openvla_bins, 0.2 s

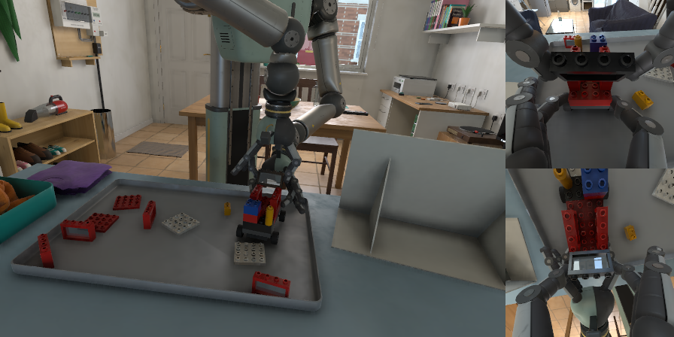R 46 14 740, -7 92 38, -96 -16 21, 56, tips 0 -37 144, 23 89 140, 0 37 146, -23 79 145. L 42 79 763, -26 72 -65, -96 -10 27, 59, tips 0 40 145, 23 -82 144, 0 -37 147, -23 -84 143. Base. Camera 410, 6 -92 -38

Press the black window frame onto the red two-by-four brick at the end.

129 128 128 129 128 127 84 128 128 128 128 128 128 128 128 128 128 128 128 128 128 128 128 128 128 88 128 128 128 128 128 128 128 128 128 128 128 128 128 128 128
